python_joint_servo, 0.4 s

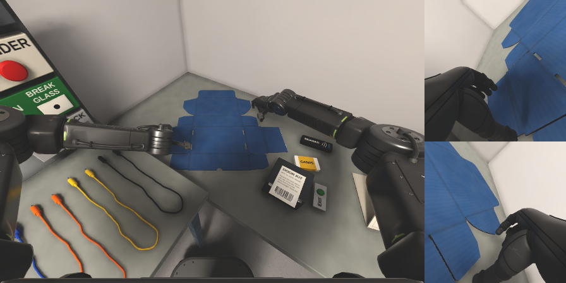R joints 75 35 -90 65 57 -31 23, 718 -207 48, 24 -5 -97, 91 36 21, 46, tips 13 -3 104, 12 75 102, 5 37 63, -9 33 56, -18 33 50. L joints 91 41 -117 114 27 -75 99, 549 174 48, 19 17 -97, -97 -13 -21, 66, tips 13 0 105, 18 -79 106, 3 -78 105, -10 -79 102, -24 -80 90. Torso joints 677. Base. Head 0 50. Camera 133 0 543, 64 0 -77, 0 -100 0
right.servo_j([1.317, 0.616, -1.572, 1.132, 1.000, -0.544, 0.401])
right.gripper.move(0.046)
right.move_thumb(0.013, -0.003, 0.104)
right.move_index(0.012, 0.075, 0.102)
right.move_middle(0.005, 0.037, 0.063)
right.move_ring(-0.009, 0.033, 0.056)
right.move_little(-0.018, 0.033, 0.050)
left.servo_j([1.585, 0.712, -2.042, 1.981, 0.472, -1.314, 1.731])
left.gripper.move(0.066)
left.move_thumb(0.013, 0.000, 0.105)
left.move_index(0.018, -0.079, 0.106)
left.move_middle(0.003, -0.078, 0.105)
left.move_ring(-0.010, -0.079, 0.102)
left.move_little(-0.024, -0.080, 0.090)
torso.move(0.677)
base.move(0.000, 0.000, 0.000)
head.move(0.000, 0.872)

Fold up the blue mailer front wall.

right.servo_j([1.344, 0.739, -1.577, 1.548, 0.880, -0.684, 0.593])
right.gripper.move(0.030)
right.move_thumb(0.013, 0.011, 0.091)
right.move_index(0.013, 0.067, 0.092)
left.servo_j([1.677, 0.701, -2.047, 1.949, 0.546, -1.095, 1.461])
left.move_middle(0.003, -0.079, 0.105)
